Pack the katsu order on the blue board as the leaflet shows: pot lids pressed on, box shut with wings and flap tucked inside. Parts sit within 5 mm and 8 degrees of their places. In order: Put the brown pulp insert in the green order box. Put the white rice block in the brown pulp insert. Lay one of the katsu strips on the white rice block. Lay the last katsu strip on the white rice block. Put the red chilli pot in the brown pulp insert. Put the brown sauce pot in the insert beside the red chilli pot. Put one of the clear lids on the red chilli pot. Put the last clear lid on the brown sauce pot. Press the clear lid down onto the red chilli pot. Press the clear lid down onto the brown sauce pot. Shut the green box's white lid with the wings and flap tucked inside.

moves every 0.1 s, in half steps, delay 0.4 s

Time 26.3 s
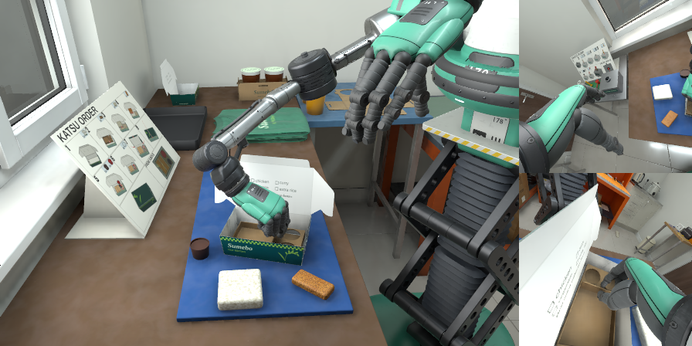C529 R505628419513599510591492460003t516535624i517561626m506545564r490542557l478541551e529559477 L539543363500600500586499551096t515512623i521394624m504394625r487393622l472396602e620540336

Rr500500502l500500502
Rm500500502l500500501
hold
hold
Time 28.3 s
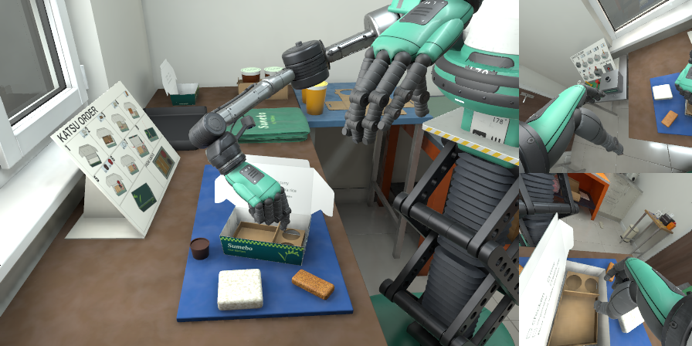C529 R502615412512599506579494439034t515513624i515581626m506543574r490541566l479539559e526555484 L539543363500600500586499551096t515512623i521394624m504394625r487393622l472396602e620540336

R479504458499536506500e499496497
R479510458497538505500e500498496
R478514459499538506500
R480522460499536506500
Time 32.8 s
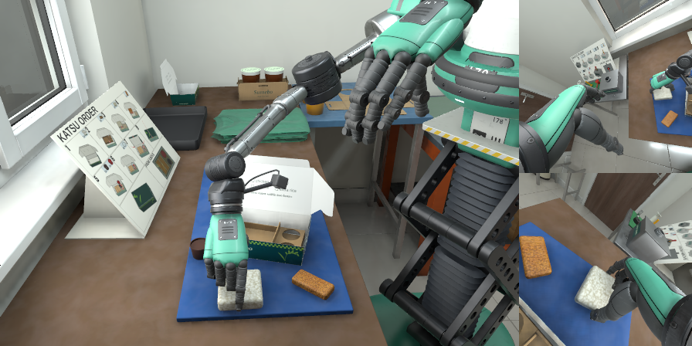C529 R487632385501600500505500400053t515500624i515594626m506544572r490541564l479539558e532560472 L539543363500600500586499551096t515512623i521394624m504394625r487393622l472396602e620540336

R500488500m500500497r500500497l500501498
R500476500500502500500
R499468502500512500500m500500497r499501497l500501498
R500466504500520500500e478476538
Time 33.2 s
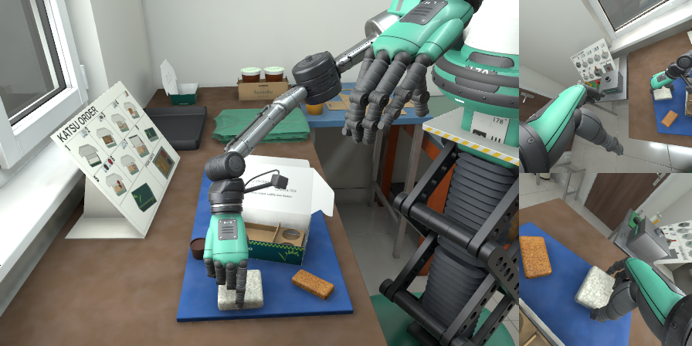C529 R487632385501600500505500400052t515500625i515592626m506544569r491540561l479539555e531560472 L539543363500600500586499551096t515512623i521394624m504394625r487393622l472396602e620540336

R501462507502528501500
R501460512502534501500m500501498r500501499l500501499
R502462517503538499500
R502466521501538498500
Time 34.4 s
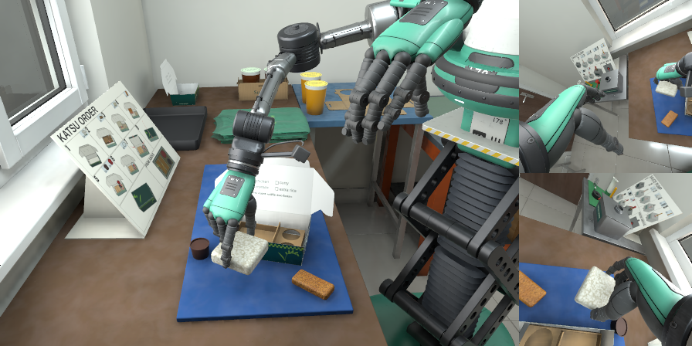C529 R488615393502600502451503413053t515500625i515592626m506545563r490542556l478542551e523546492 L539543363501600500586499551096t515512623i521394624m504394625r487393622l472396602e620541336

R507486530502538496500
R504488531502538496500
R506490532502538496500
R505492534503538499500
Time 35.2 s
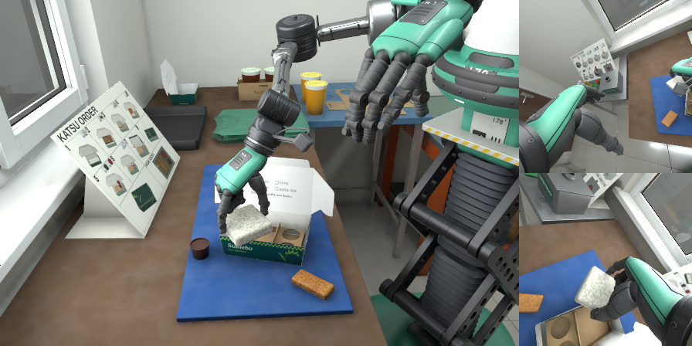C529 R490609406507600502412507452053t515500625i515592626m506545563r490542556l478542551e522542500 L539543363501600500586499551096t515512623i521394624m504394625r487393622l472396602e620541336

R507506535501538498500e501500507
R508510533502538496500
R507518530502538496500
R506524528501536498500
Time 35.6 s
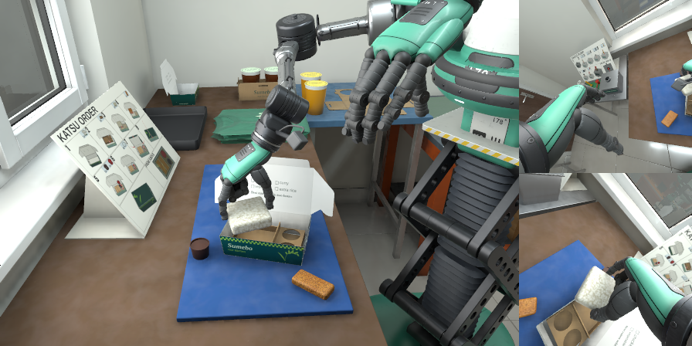C529 R491608413509600501403509477053t515500624i514592625m506545563r490543556l478542551e522542502 L539543363501600500586499551096t515512623i521394624m504394625r487393622l472396602e620541336

R505526521501532498500
R504526513499530497500
R503520506499522497500
R502514505500514500500
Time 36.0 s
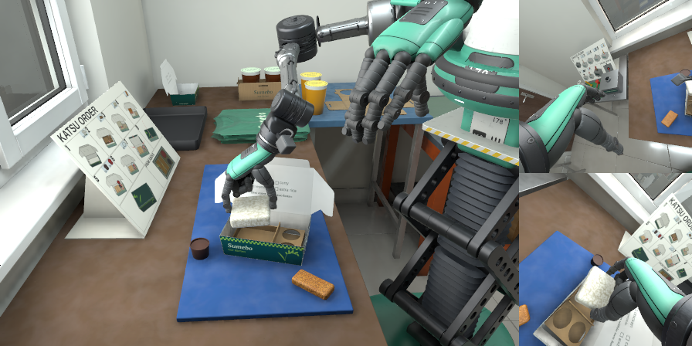C529 R493612420511599499401511505053t516500624i514592625m506545563r490543556l478542551e522543503 L539543363500600500586499551096t515512623i521394624m504394625r487393622l472396602e620540336

R501506503
Rt499508501i501492501
R501498498500500500500
hold
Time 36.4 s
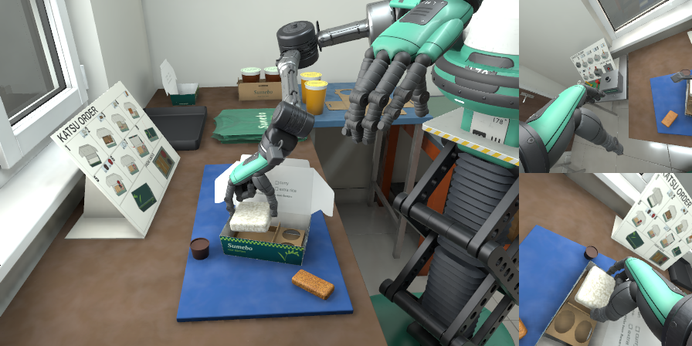C529 R493617423512599497404512524053t516500624i514592625m506545563r490543556l478542551e523546502 L539543363501600500586499551096t515512623i521394624m504394625r487393622l472396602e620541336

hold
hold
hold
R501512507499500497500
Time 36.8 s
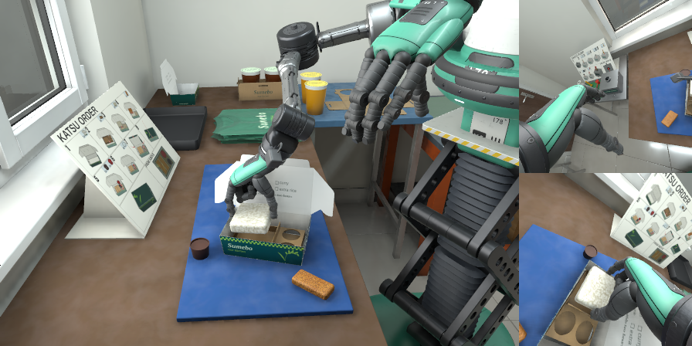C529 R494618423511599497404512525053t515501625i515592626m506545563r490543556l478542551e523547501 L539543363500600500586499551096t515512623i521394624m504394625r487393622l472396602e620540336

R500526509497500496500
R500536509e503508504
R501538503498500499500e502508496
R500530500
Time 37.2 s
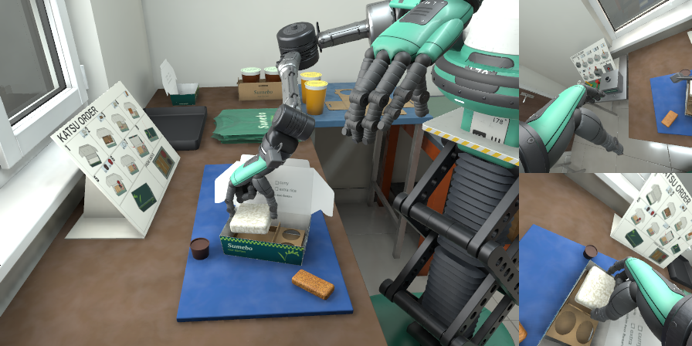C529 R494618423511599497404512525052t515501625i515592626m506545563r490543556l478542551e523547501 L539543363500600500586499551096t515512623i521394624m504394625r487393622l472396602e620540336

R501524498t500506501i501494501
R500510500t500502500i500498500
R502504501t500499500i500501500
R502498501t500499500
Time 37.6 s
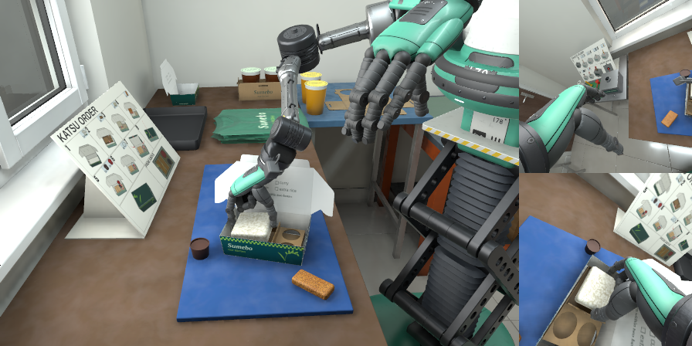C529 R494625424513599495404514525052t515501625i515592626m506545563r490543556l478542551e523549501 L539543363500600500586499551096t515512623i521394624m504394625r487393622l472396602e620540336

Rt500498500i500502500
Rt500498500i500502500m500500501r500500501
Rt500497500i500503500m500499504r500500503l500499501
Rm500499507r500499504l501497503
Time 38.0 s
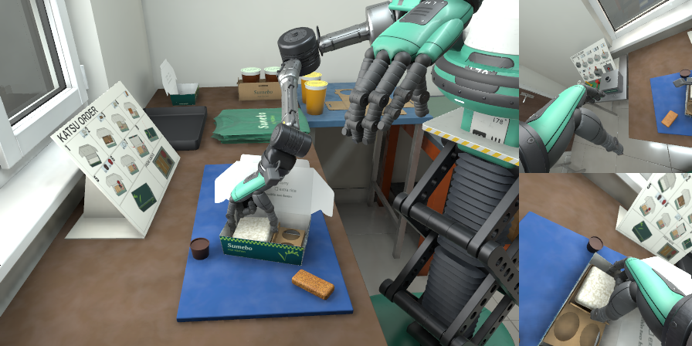C529 R494628424513599495404514525055t515499625i515594625m506545563r490543556l478542551e524550501 L539543363500600500586499551096t515512623i521394624m504394625r487393622l472396602e620540336

Rl501498505
R502498501i500501500m500500504
Rr500500502
hold
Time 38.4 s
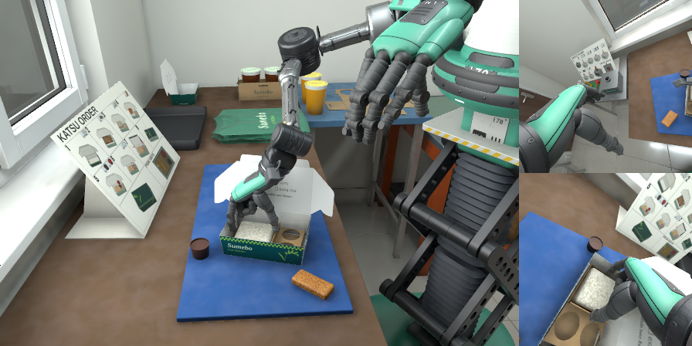C529 R494628424513599495404514525058t514497625i515596626m506544565r490543558l478541552e524550501 L539543363500600500586499551096t515512623i521394624m504394625r487393622l472396602e620540336

Rm500500502r500500502l500500502
Rm500500503r500500502
Rl500500502
R503496499m500500502r500500502l500500502
R503482499
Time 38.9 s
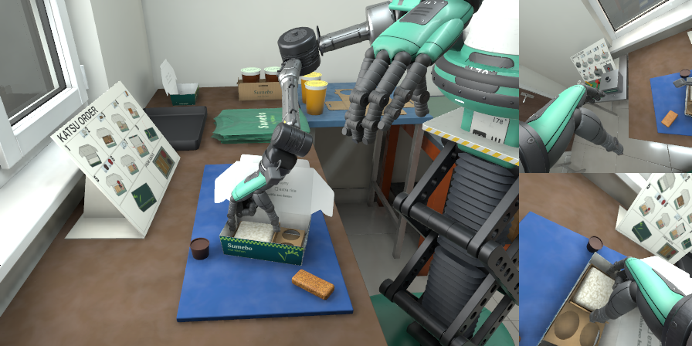C529 R494627424513599495404514525059t514496625i515598626m506544571r490542561l479539556e524550501 L539543363500600500586499551096t515512623i521394624m504394625r487393622l472396602e620540336

R500462500t500502500i500498500r500498503
R500448500500498500500t500507500i500492500
R500440500500496500500t500511500i500489500
R500426504500488500500t500510500i500490500
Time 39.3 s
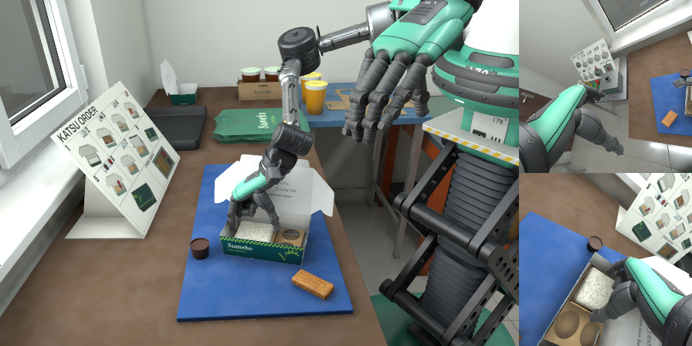C529 R494627424513599495404514525059t514496625i515598626m506543574r490542564l478539559e524550501 L539543363500600500586499551096t515512623i521394624m504394625r487393622l472396602e620540336

R497412510501482503500t500510500i500490500e495456531
R495402522501476503500t500505500i500496500
R493400535501472503500i500497500m500500499r500500499l501500499
R494406551501470503500t500499500m500500501r500501500l501500500
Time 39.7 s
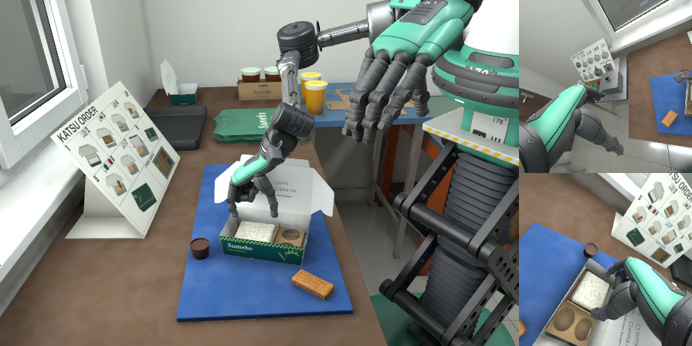C529 R494616424513599495404514523046t515504625i515588626m506543574r490540566l478539560e523547503 L539543363500600500586499551096t515512623i521394624m504394625r487393622l472396602e620540336

R497416566501470503500t500502500i500496500
R503440582501470503500t500503500m500500501
R509466592501470503500
R521500594501468503500t501500500i500498500
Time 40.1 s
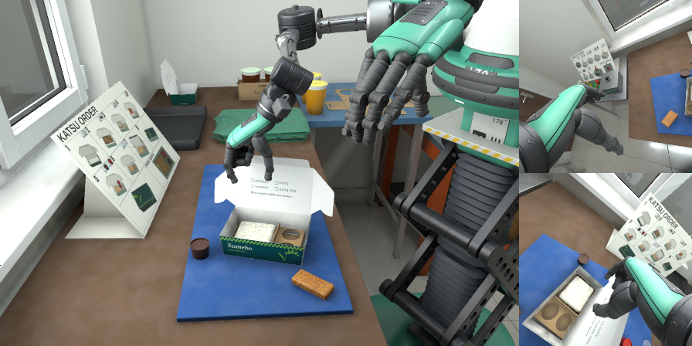C529 R493596429511599498401511505036t515511625i515582626m506543574r490540566l479539559e523538512 L539543363500600501586499551096t515512623i521394624m504394625r487393622l472396602e620541336

R532532586501468503500t501505499i501494499m500500498r500500499l500500499
R542560571501468503500t500501500i500500499m500500499r500499500l499500500
R547578553500468504500t500502500i500502500l500499500
R550588535498468504500m500500501l500500501
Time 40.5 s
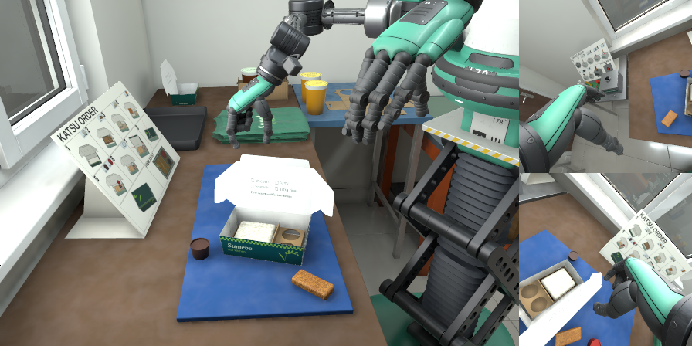C529 R494585447508600500402508483032t515513625i515578626m506543575r490541566l479539560e530533532 L539543363500600501586499551096t515512623i521394624m504394625r487393622l472396602e620541336

R553594520498470504500
R555594506499472502500
R556592495499474502500r500501500
R554580487496476503500
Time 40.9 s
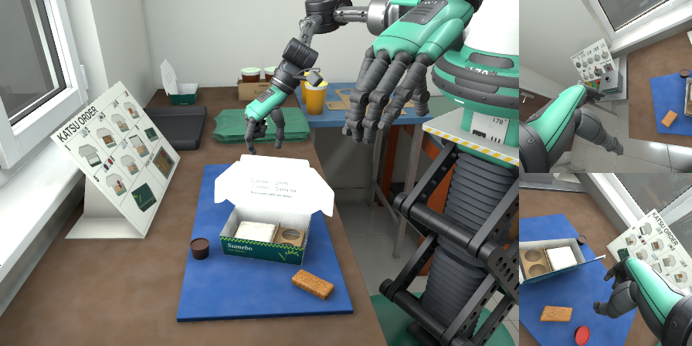C529 R502598461505600502408505460030t515515625i515578625m506543574r490540566l479539560e544534550 L539543363500600501586499551096t515512623i521394624m504394625r487393622l472396602e620541336

R548566486496480503500
R535546489499486502500
R522530491499492502500
R512514495
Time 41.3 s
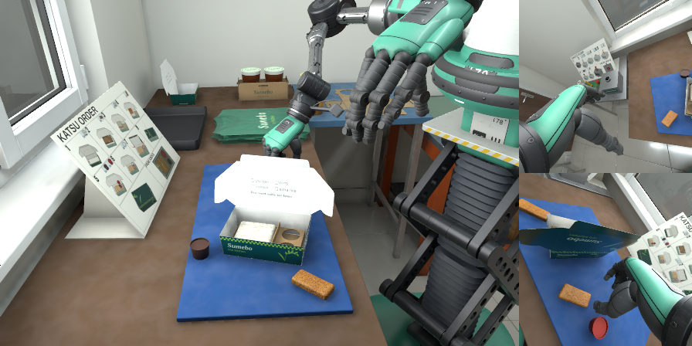C529 R514618461502600502418503443030t515516625i515578626m506543574r490540566l479539560e548536553 L539543363500600500586499551096t515512623i521394624m504394625r487393622l472396602e620541336

hold
hold
hold
hold
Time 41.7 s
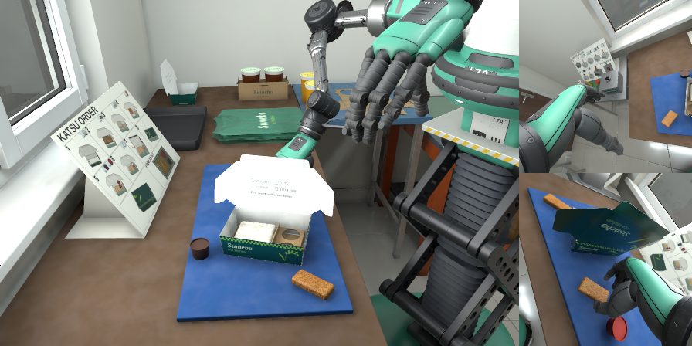C529 R520627459501600501423501436030t515516625i515578626m506543574r490541566l479539560e546540551 L539543363500600500586499551096t515512623i521394624m504394625r487393622l472396602e620541336

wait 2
R496516498e489502487
R493534496499500502500
R494536495
R500530500
R502516501
hold
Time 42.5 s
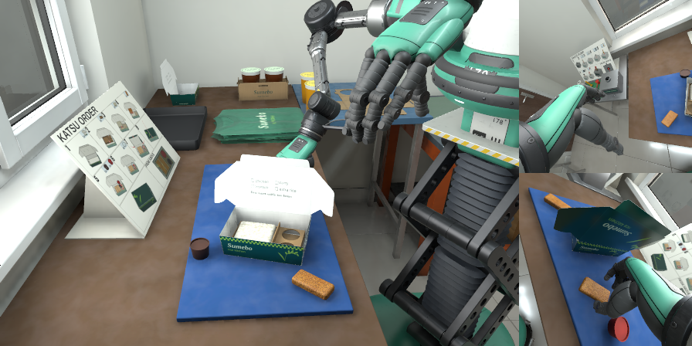C529 R520628459501600501423501436030t515516625i515578626m506543574r490541566l479539560e545540550 L539543363500600500586499551096t515512623i521394624m504394625r487393622l472396602e620541336

hold
Rt500503500i500497500
Rt500505500i500495500
R500500500t500505500i500495500
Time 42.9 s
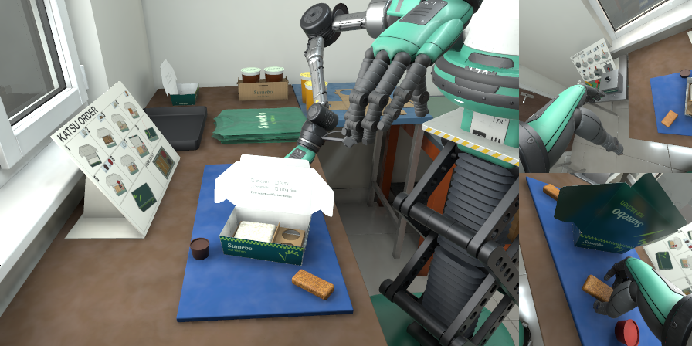C529 R519634458500600500423500436030t515516625i515578626m506543574r490541566l479539560e543542548 L539543363501600500586499551096t515512623i521394624m504394625r487393622l472396602e620541336

Rt500505500i500495500
Rt500504500i500495500
Rt500505500i500495500
Rt500505500i500494500
Rt500504499i500496499m500500499r500500499l500500499
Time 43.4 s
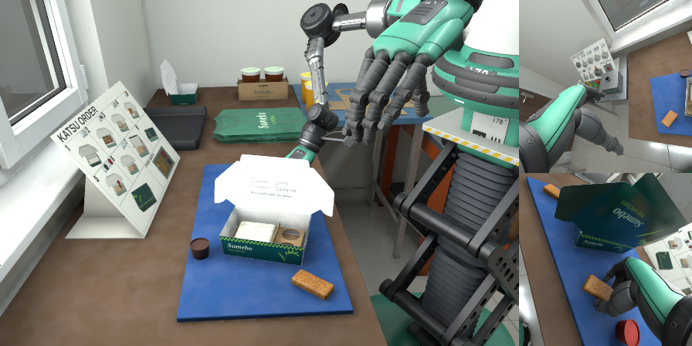C529 R519634458500600500423500436024t515520625i515574626m506543574r490541566l479539560e543542548 L539543363500600500586499551096t515512623i521394624m504394625r487393622l472396602e620541336

Rt500505498i501494498m500500497r500500497l500500497
Rl501500497
Rt500508499i501492499m500500497r500500497
Ri500493499m500500497r500500497l501500498
hold
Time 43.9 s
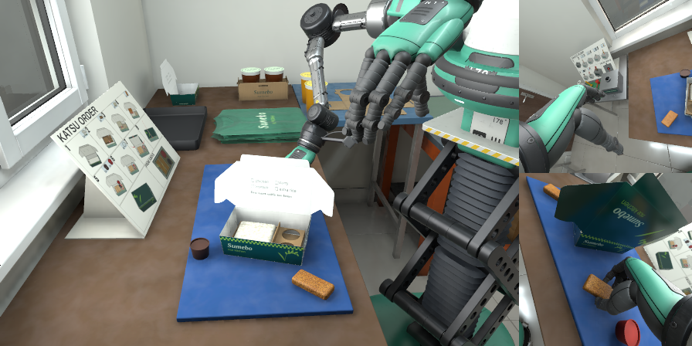C529 R519634458500600500423500436019t515523625i515570626m506543574r490541566l479539560e543542548 L539543363500600500586499551096t515512623i521394624m504394625r487393622l472396602e620541336

R500496500m500500497r499500497l500500498
R500484500
R498466499500502500500
R498442499500508500500m500501498r500501499l500501499
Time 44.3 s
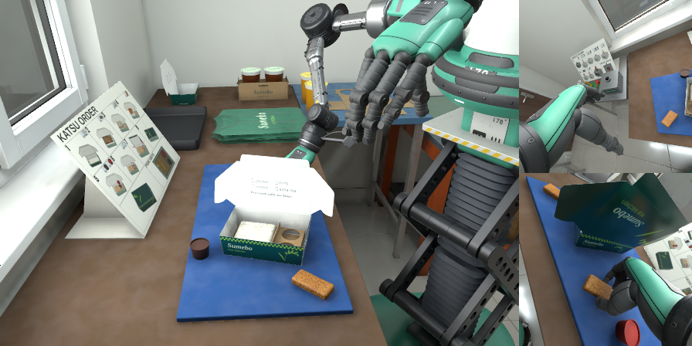C529 R519634458500600500423500436018t515523624i515569625m507544570r491540562l479539557e543542548 L539543363500600500586499551096t515512623i521394624m504394625r487393622l472396602e620541336

R498422499499514502500
R495404497499520502500
R491392495499522502500
R485386490499524502500
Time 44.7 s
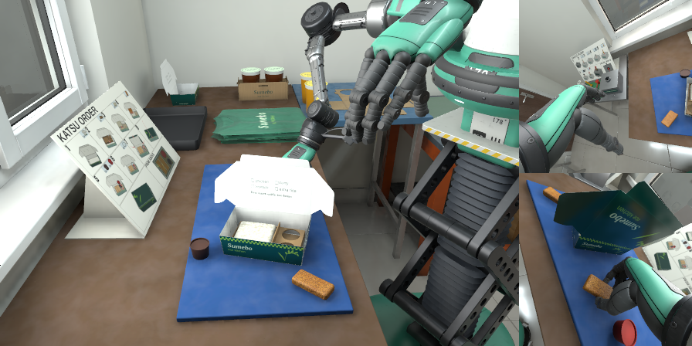C529 R519631458500600500423500436017t515524625i515569625m507544567r490540560l479539555e544541549 L539543363501600500586499551096t515512623i521394624m504394625r487393622l472396602e620541336

R481386485499526502500
R474390480500528500500
R467394472500528500500
R456404459499530502500e444482447
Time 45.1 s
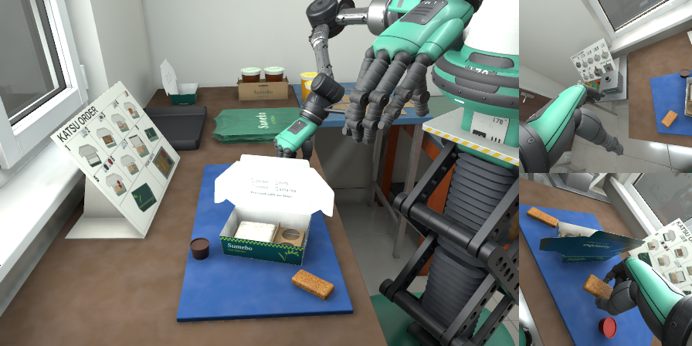C529 R518612458499600499416498446018t515524625i515569625m507545566r490541559l478540554e547537552 L539543363500600500586499551096t515512623i521394624m504394625r487393622l472396602e620541336

R444420447501530503500e433484425
R437448434501530503500e430490408
R437482422499528502500e436500397
R439522421498528504500e446510396
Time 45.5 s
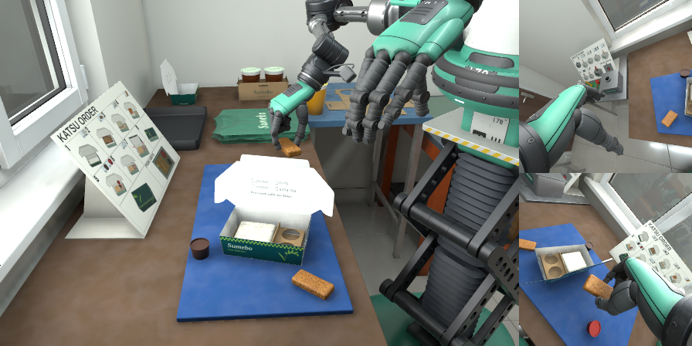C529 R513589454498600499407498464018t515524625i515569625m507545566r490541559l478540554e543534549 L539543363500600500586499551096t515512623i521394624m504394625r487393622l472396602e620541336

R448556426500528504500e457522399
R459584440500528504500e470532410
R469600455500528504500e481540423
R480612469498528504500e491548435
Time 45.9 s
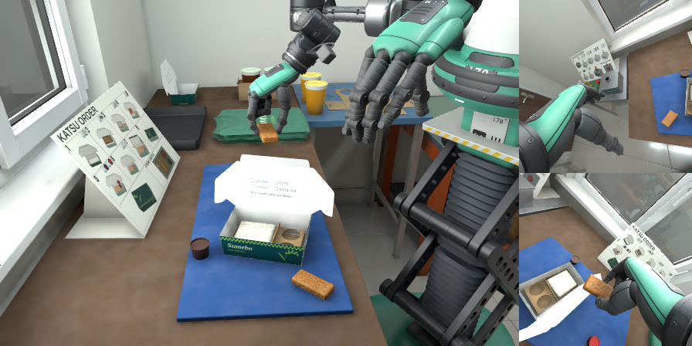C529 R501578441497600499401497484018t515524625i515569625m507545566r490541559l478540554e530532531 L539543363500600500586499551096t515512623i521394624m504394625r487393622l472396602e620540336

R489612478498526504500e498548443
R493604487500522504500
R497592494501518503500
R499568497499512502500
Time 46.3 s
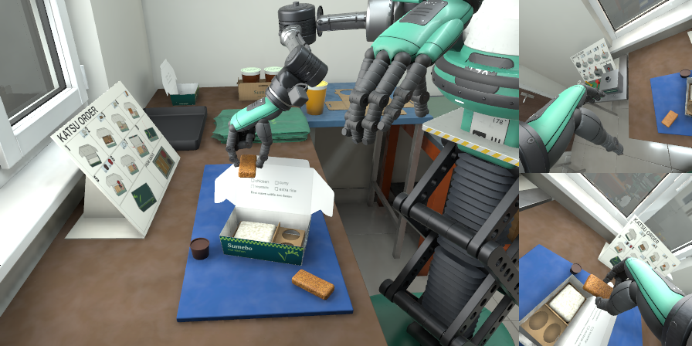C529 R492593428495600501400495505018t515524625i515569625m507545566r490541559l478540554e523538512 L539543363501600500586499551096t515512623i521394624m504394625r487393622l472396602e620541336

R500544500499508502500
R499520502
hold
hold
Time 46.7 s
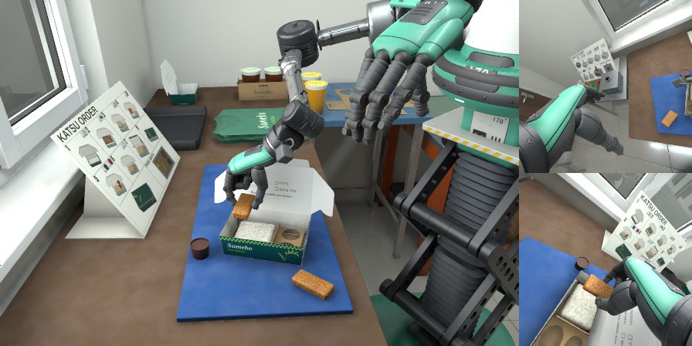C529 R489614424494600502403494522018t515524625i515569625m507545566r490541559l478540554e523547501 L539543363500600500586499551096t515512623i521394624m504394625r487393622l472396602e620540336

hold
hold
hold
hold
